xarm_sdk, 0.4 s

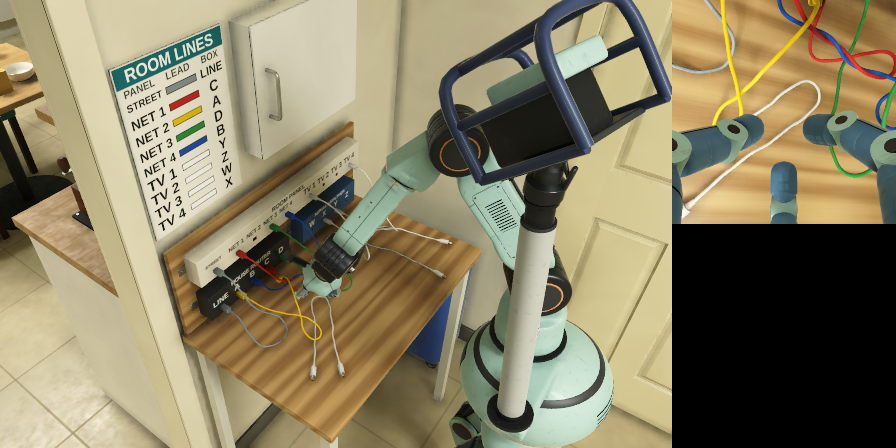R 446 170 174, 45 -23 -86, -28 -95 11, 29, tips 0 -23 146, 19 11 146, -20 11 146. Base. Camera -186 913 1200, 46 -61 -64, -80 -60 -1
arm.set_servo_cartesian([445.9, 170.1, 174.1, 173.0, -29.8, -12.7])
arm.set_gripper_position(176)
arm.move_thumb(0.0, -22.9, 146.4)
arm.move_index(19.4, 11.0, 146.4)
arm.move_middle(-19.8, 11.4, 146.5)
base.move(0.0, 0.0, 0.0)

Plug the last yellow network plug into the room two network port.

arm.set_servo_cartesian([487.2, 177.0, 144.3, 179.0, -26.5, -28.1])
arm.set_gripper_position(178)
arm.move_index(20.1, 10.9, 146.4)
arm.move_middle(-19.9, 11.4, 146.4)
